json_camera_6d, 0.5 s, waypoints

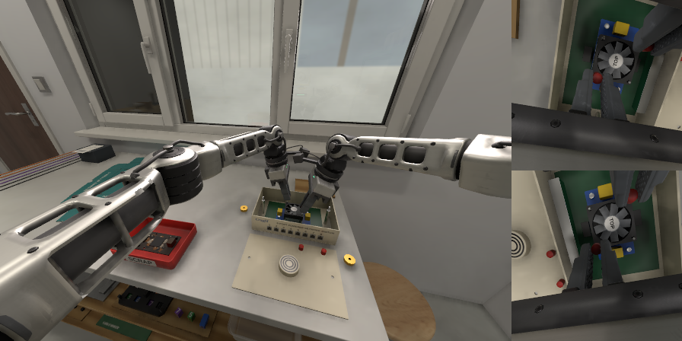R 149 111 522, -30 80 52, 24 -46 85, 12. L 106 82 576, 30 87 39, -24 46 -85, 12. Base. Camera 428, 0 -88 -48
{"right": {"position": [0.149, 0.111, 0.522], "rotation": [-0.922, -0.384, 0.050, 0.238, -0.462, 0.854], "gripper": 0.012}, "left": {"position": [0.106, 0.082, 0.576], "rotation": [0.921, -0.164, -0.353, -0.244, 0.463, -0.852], "gripper": 0.012}, "base": [0.000, 0.000, 0.000]}

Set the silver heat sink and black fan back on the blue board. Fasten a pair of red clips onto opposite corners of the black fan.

{"right": {"position": [0.149, 0.123, 0.529], "rotation": [-0.922, -0.384, 0.050, 0.238, -0.461, 0.855], "gripper": 0.000}, "left": {"position": [0.105, 0.093, 0.583], "rotation": [0.921, -0.165, -0.352, -0.243, 0.464, -0.852], "gripper": 0.000}, "base": [0.000, 0.000, 0.000]}
